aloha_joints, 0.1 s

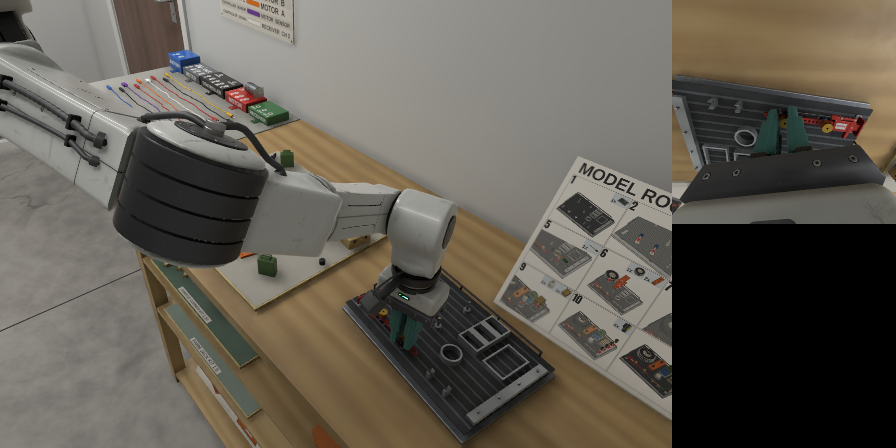R joints 85 90 -120 101 84 -61 7, 695 -379 56, 0 -1 -100, -18 98 -1, 14. Torso joints 482. Base. Camera 270 -661 649, 55 58 -60, 74 -67 3
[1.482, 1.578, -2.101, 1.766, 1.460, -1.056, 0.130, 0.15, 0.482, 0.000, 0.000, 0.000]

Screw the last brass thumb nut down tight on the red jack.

[1.489, 1.564, -2.091, 1.775, 1.441, -1.064, 0.638, 0.00, 0.483, 0.000, 0.000, 0.000]
